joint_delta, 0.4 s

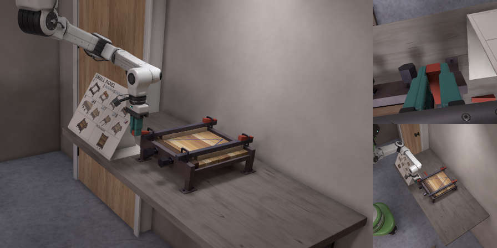R joints -30 69 106 110 -65 -83 -85, 644 -187 157, 0 0 -100, 1 100 0, 19. Torso joints 599. Base. Camera -303 -1604 842, 61 71 -35, 78 -62 8

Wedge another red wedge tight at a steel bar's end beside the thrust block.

R504503485449487510551481
